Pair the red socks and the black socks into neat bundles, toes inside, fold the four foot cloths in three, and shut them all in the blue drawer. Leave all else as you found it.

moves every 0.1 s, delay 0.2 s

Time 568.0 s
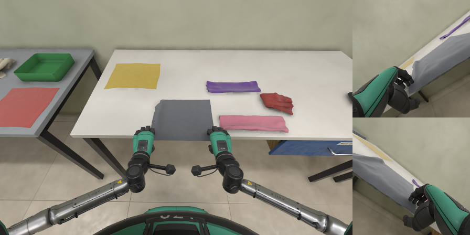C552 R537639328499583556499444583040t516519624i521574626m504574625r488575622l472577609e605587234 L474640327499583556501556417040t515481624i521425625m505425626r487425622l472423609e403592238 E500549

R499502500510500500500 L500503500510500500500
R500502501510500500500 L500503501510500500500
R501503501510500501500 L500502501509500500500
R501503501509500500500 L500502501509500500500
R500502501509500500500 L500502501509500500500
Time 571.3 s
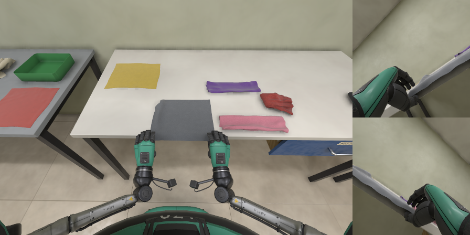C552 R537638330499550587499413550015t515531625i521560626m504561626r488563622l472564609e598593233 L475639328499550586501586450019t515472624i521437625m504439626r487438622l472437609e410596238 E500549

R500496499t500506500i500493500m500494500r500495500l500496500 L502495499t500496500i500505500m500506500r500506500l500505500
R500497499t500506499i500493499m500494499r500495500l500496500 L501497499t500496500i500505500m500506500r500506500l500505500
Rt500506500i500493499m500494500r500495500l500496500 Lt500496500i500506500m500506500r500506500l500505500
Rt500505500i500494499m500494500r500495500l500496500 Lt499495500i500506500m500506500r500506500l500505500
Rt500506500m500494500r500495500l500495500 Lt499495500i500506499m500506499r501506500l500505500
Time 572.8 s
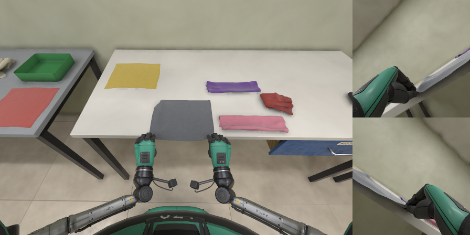C552 R537637329499550587499413550000t517545624i523552626m506547626r488546622l472549609e598592233 L475638328499550586501586450000t515460625i522451625m506453626r488453622l473451609e410596238 E500549

Li496523488
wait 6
R500500500
hold
hold
hold
hold
Rt504538478
hold
hold
hold
R500497501498500500500 L500497500499500500500
R500494502496500500500 L500494501497500500500
R500492502495500500500 L499493502495500500500
R500492502495500500500 L499492503494500500500
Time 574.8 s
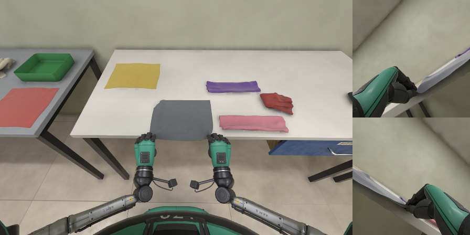C552 R537636330499552585499415552000t517546624i523552626m506546626r488546622l472549609e599591233 L475637328499552585501585448000t515460625i522451625m505453626r488453622l473451609e409596237 E500549

R500491503494500500500 L499490503494500500500e492495502
R500489504493500500500 L500489504493500500500
R500488504493500500500 L500488505493500500500
R500487505493500500500 L500487505493500500500
R500486506494500500500 L500486506494500500500
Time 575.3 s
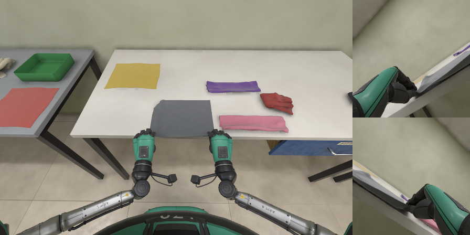C552 R537632331499561580499420561000t517546624i523553626m506546626r488546622l472549609e603589232 L475633330499561579501579439000t515459625i522451625m505453626r488453622l473451609e406593238 E500549

R499485507495500500500 L500486508495500500500
R500485509496500500500 L500485510496500500500
R500484512496500499500 L500484511496500500500
R500483514496500499500 L500482513496500500500
R500483515496500500500 L500482515496500500500
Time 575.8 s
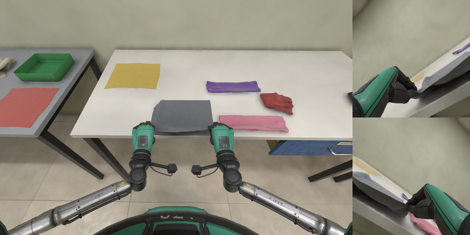C552 R537624335499569573499427569000t517546624i523553626m506546625r488546622l472549609e605587234 L475625334499569573501573431000t515459625i522450625m505453626r488453622l473451609e404592240 E500549

R500482517495500500500e503496514 L499482517496500500500
R500481519495500500500e502496517 L500481518495500500500
R500481519495500500500e501496517 L500481519495500500500
R500481520495500500500e500497517 L500480520495500499500
R500480521496500500500e499497519 L499480521495500500500
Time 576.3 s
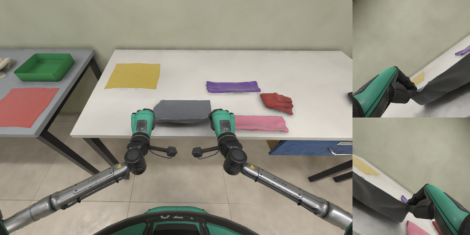C552 R537616343499574567499433574000t517546624i523553627m506546625r488546622l472549609e606585241 L475617342499574567501567426000t515459625i522450625m505453626r488453622l473451609e404591246 E500549

R500480521496500500500 L499480521495500500500
R500480521495500500500 L500479521495500500500
R500480521495500500500 L500479520495500500500e503492521
R500480520495500500500 L500480519495500500500e503492521
R500480518495500500500 L500480518496500500500e503492519
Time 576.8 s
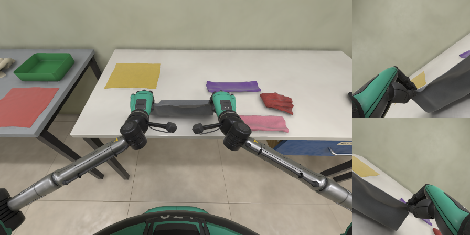C552 R537606354499579561499439579000t517546624i523553627m506546626r488546622l472549609e604584252 L475606353499580560501560420000t515459625i522450625m505453626r488453622l473451609e406588256 E500549

R499481517496500500500 L500481517496500500500
R499481518497500500500 L500480517497500500500
R500482518497500500500 L500481517497500499500
R500482517497500500500 L500481517497500499500
R500482516497500500500 L500482517497500500500
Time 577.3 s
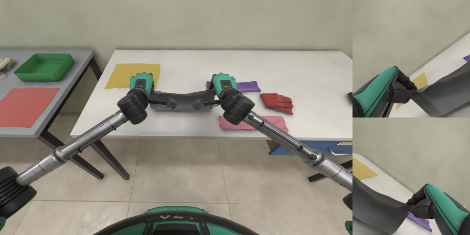C552 R537596363499584555499445584000t517547624i523553627m506547626r488546622l472549609e602581262 L475597362499584555501555416000t515459625i522450625m505453626r488453622l473451609e408585266 E500549

R500482516497500500500 L500482516497500500500
R500482516497500500500 L499483516497500500500
R500483516497500500500 L500484515497501500500
R500484515497500500500 L500484514497501500500
R500485514 L500484514497500500500
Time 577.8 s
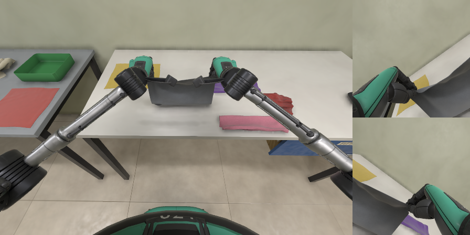C552 R537587372499587550499450587000t517547624i523554627m506547626r488546622l472549609e598578270 L475588371499587550501550413000t515459625i522450625m505453626r488453622l473451609e412581274 E500549

R501486513498500499500 L500485513
R500487513498500499500e496490514 L500487512498500500500
R500487512498500500500 L500487512498500500500
R500488511498500500500 L500488511498500500500e504490512
R500489510498500500500 L500489510498500500500
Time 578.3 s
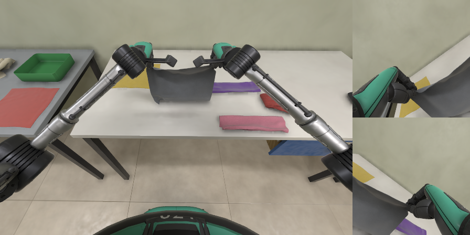C552 R537580379500589546499454589000t517547624i523554627m506547626r488546622l472549609e595573278 L474581378499589545501545411000t515459625i522450625m505453626r488453622l473451609e416577281 E500549

R499490509498500500500 L500490509498500500500
R500491508 L500491508
R500492507499500500500 L500493506499500499500
L500495503
hold
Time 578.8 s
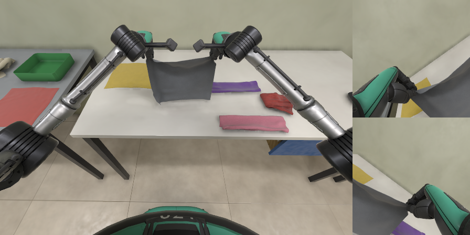C552 R537575384500590543499457590000t517547624i523554627m506547626r488546622l472549609e592570282 L475576383499590543501543410000t515459625i522450625m505453626r488453622l473451609e418573285 E500549

hold
hold
hold
hold
hold
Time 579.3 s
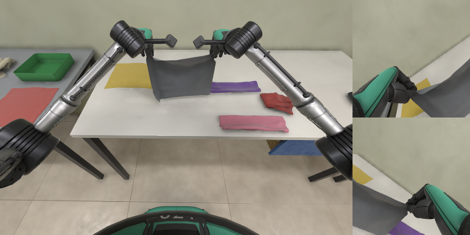C552 R536574384500591542499458591000t517547624i523554627m506547626r488546622l472549609e592570283 L475575383500591542501542409000t515459625i522450625m505453626r488453622l473451609e418573285 E500549

hold
hold
hold
hold
hold
